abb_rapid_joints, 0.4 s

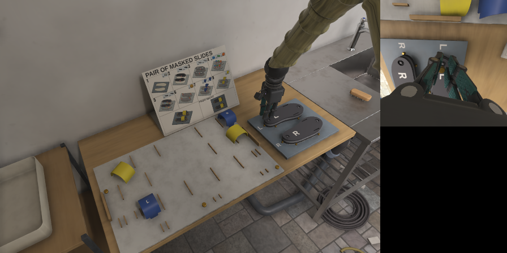R joints 152 29 -44 110 2 -31 -91, 465 -720 92, 0 1 -100, 61 -79 0, 15. Torso joints 651. Base. Camera 392 133 853, 33 -62 -71, -91 -41 -7
MoveAbsJ [152.4,29.5,-44.5,109.7,1.8,-31.1,-90.9], vmax, fine, tool0;
g_MoveTo 15.1;
Set_torso [651.2];
Set_base [0.0,0.0,0.0];

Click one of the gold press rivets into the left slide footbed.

MoveAbsJ [151.5,30.3,-44.1,109.5,1.8,-29.8,-91.0], vmax, fine, tool0;
g_MoveTo 11.4;
Set_base [0.0,0.1,0.0];
